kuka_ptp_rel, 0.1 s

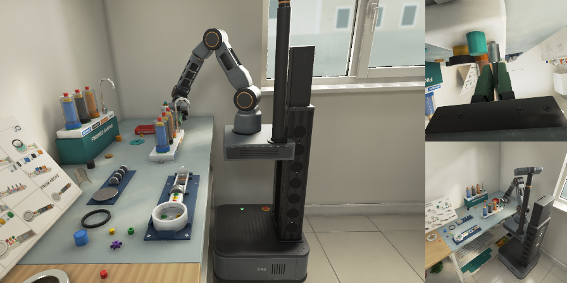R joints 20 23 123 52 70 -146, 409 22 87, -2 79 -61, -100 -3 0, 11. Torso joints 444. Base. Camera 166 1244 427, 5 -94 -35, -100 -4 -4

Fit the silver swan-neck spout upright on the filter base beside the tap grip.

PTP_REL {A1 -0.04, A2 0.59, A3 -0.06, A4 0.17, A5 -0.34, A6 -0.41}
GRIP(0.4)
